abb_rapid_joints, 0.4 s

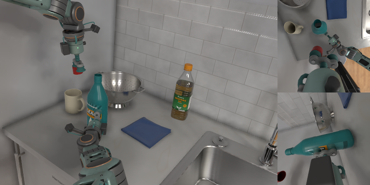R joints 69 -16 57 37 -28 28 8, 721 216 1012, 83 55 0, 1 -1 -100, 0. L joints 141 6 10 77 14 -57 145, 650 246 1235, 11 -6 -99, -43 -90 0, 0. Torso joints 786. Camera 56 -394 1592, 75 48 -45, 58 -81 9
T_ROB_R: MoveAbsJ [69.2,-16.1,56.5,37.1,-28.2,27.6,8.4], vmax, fine, tool0;
T_ROB_R: g_MoveTo 0.0;
T_ROB_L: MoveAbsJ [140.8,6.2,9.5,77.5,14.2,-56.8,144.8], vmax, fine, tool0;
T_ROB_L: g_MoveTo 0.0;
Set_torso [786.0];

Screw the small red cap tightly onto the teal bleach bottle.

T_ROB_R: MoveAbsJ [70.8,-14.6,57.3,42.2,-27.8,31.3,7.0], vmax, fine, tool0;
T_ROB_L: MoveAbsJ [140.5,7.0,10.0,77.0,13.8,-57.7,144.8], vmax, fine, tool0;
